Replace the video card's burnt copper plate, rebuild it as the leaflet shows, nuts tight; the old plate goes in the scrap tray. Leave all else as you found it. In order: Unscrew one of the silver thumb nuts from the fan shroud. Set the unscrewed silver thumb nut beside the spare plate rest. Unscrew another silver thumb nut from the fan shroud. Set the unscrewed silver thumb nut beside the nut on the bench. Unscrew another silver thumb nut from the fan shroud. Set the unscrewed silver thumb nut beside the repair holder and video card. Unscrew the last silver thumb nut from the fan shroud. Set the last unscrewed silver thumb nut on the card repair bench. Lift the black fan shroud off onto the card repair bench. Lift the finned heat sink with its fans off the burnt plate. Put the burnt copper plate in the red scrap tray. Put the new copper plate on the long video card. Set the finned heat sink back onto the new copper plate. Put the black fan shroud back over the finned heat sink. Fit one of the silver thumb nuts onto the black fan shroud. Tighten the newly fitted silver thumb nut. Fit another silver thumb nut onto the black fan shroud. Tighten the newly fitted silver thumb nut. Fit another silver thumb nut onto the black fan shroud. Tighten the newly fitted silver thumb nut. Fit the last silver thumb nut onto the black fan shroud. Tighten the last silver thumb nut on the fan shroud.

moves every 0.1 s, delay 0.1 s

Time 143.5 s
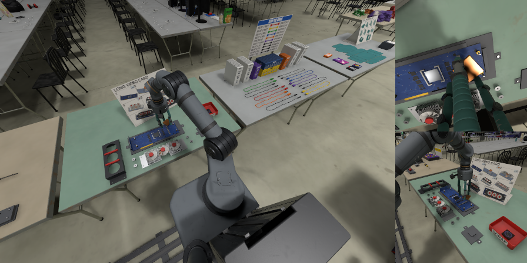C553 R446677397501600500563500578058e484576362

R457501472501526500500
R464506476501521501500
R472510481500515501500
R485513489500509501500
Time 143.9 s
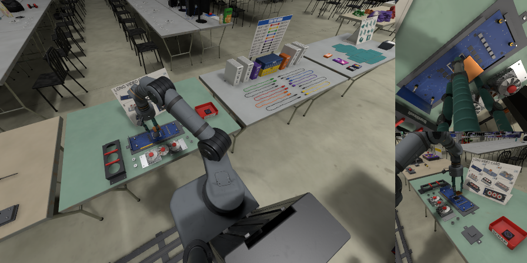C553 R429678386500600500586500551058e471578355

R495514497500505501500
R500509500
R501502500500500500500
R500499500
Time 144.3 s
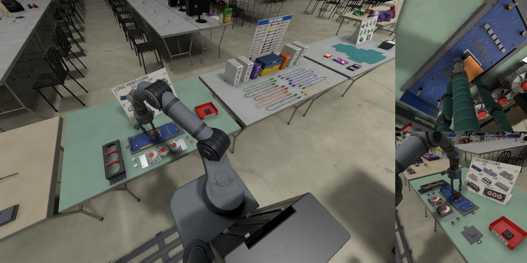C553 R426683384500600500589500545058e468581354

hold
hold
hold
R501505500494500502500
R500510499489500503500
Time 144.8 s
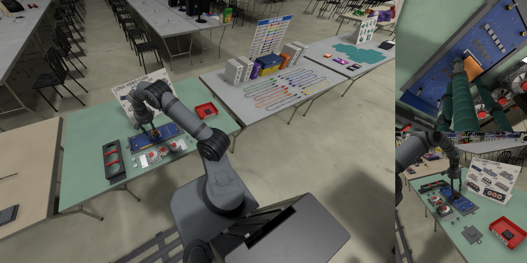C553 R426683384500600500589500546058e467581354

R500512500492499503500
R500511500
R500508499500500500500
R500506499
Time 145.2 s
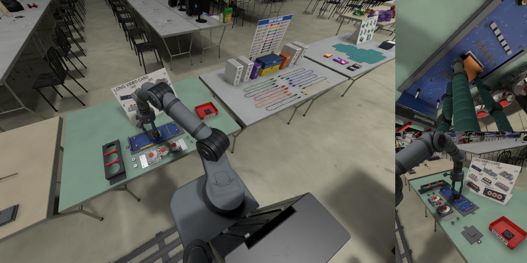C553 R426688384497599490588508546058e468587358

R500504502
R501502503502500500500
R502502502504500499500
R501502500507500498500
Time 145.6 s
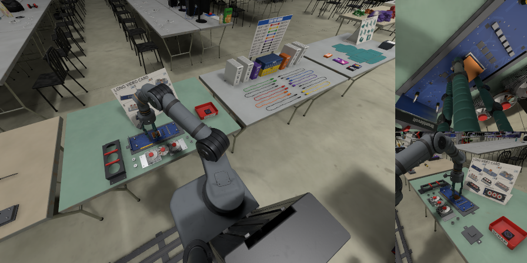C553 R426690384497599490589507546058e468588359

R499503499506500498500
R499503499505500498500
hold
hold
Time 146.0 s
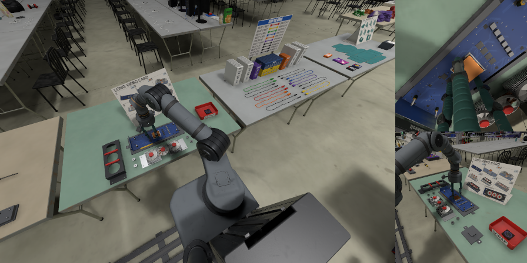C553 R426691385500600500589500546058e466586355

hold
hold
hold
R500501500500500500540
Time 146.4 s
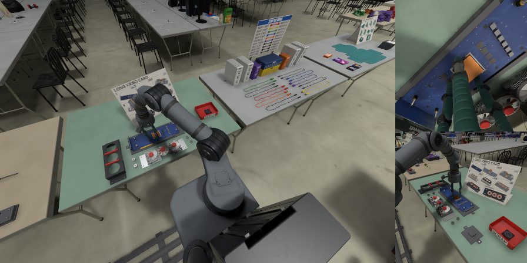C553 R426691384500600500589500546058e466586355

R500500500500500500540
R501499500500500500540
R501499500500500500540
R500500500500500500540
